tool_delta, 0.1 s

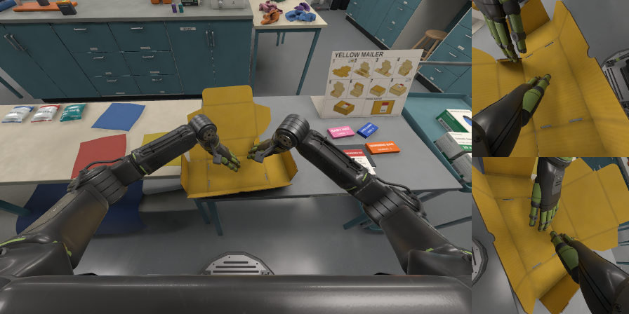R 125 539 349, 28 94 -18, -56 31 77, 30, tips 55 104 74, 27 143 97, 5 153 101, -18 145 97, -40 123 85. L -81 593 367, -39 91 -16, -83 -42 -37, 30, tips 56 -104 74, 27 -143 97, 4 -154 101, -18 -145 97, -40 -123 85. Base. Head 0 54. Camera 1429, 0 81 59, 100 0 0

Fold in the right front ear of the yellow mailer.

R485464477506495486501t499500500i500500500m500500500r500500500 L502502512491502500485t500500500i500500500m499514513r500500500l500500500 B500500500
